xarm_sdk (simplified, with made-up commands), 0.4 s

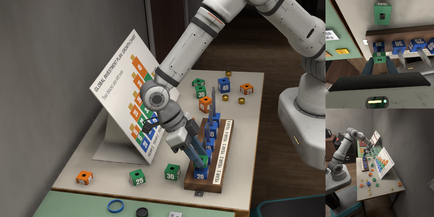R 485 233 93, -47 15 -87, -31 -95 0, 35. Base. Camera 594 1162 861, -2 -84 -54, -99 8 -8
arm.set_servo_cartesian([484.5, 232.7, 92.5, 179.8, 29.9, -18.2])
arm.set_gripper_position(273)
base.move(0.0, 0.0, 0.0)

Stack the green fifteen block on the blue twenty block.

arm.set_servo_cartesian([484.0, 232.2, 70.7, 179.7, 29.8, -18.7])
arm.set_gripper_position(382)
base.move(0.2, 0.0, 0.0)
